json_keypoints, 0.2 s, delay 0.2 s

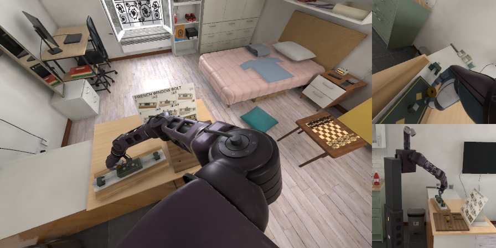R 508 45 113, 0 -1 -100, 29 96 -1, 14, tips 12 20 105, 12 59 106, 6 36 60, -8 34 54, -18 33 47. Base. Head -48 55. Camera 100 -56 809, 38 -43 -82, -74 -67 0
{"arm": {"points": [508.3, 45.8, 232.8, 503.1, 28.6, 113.0, 513.1, 61.5, 112.7], "thumb": [12.2, 20.2, 104.6], "index": [12.3, 58.5, 105.7], "middle": [5.6, 35.9, 60.0], "ring": [-8.1, 33.9, 54.3], "little": [-18.2, 33.1, 46.9]}, "base": [0.0, 0.0, 0.000], "head": [-0.837, 0.959]}

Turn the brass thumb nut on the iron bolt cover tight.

{"arm": {"points": [508.5, 45.5, 232.5, 506.2, 35.4, 112.5, 510.1, 55.0, 112.4], "thumb": [12.3, 28.4, 103.0], "index": [13.2, 48.0, 103.3], "middle": [5.5, 36.9, 62.3], "ring": [-8.1, 34.2, 54.8], "little": [-17.2, 33.0, 49.7]}}
